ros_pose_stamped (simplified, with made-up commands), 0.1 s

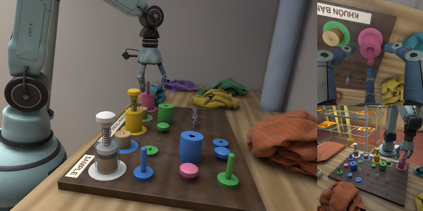R 351 121 111, 0 0 -100, 50 87 0, 64, tips 0 -40 146, 35 20 147, -34 20 146. Base. Camera 368 -687 297, 3 95 -31, 100 -2 4
pose: {position: {x: 0.3512, y: 0.1207, z: 0.1111}, orientation: {x: -0.258, y: -0.966, z: -0.002, w: 0.001}}
gripper: {position: 0.0642}
thumb: {thumb_x: 0.0000, thumb_y: -0.0402, thumb_z: 0.1465}
index: {index_x: 0.0348, index_y: 0.0201, index_z: 0.1466}
middle: {middle_x: -0.0345, middle_y: 0.0200, middle_z: 0.1464}
base: {forward: 0.0000, left: 0.0000, turn_left: 0.000}

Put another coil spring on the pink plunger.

pose: {position: {x: 0.3619, y: 0.1151, z: 0.1491}, orientation: {x: -0.258, y: -0.966, z: -0.002, w: 0.002}}
gripper: {position: 0.0451}
thumb: {thumb_x: 0.0000, thumb_y: -0.0282, thumb_z: 0.1465}
index: {index_x: 0.0248, index_y: 0.0141, index_z: 0.1466}
middle: {middle_x: -0.0245, middle_y: 0.0140, middle_z: 0.1464}
base: {forward: -0.0001, left: 0.0000, turn_left: 0.000}
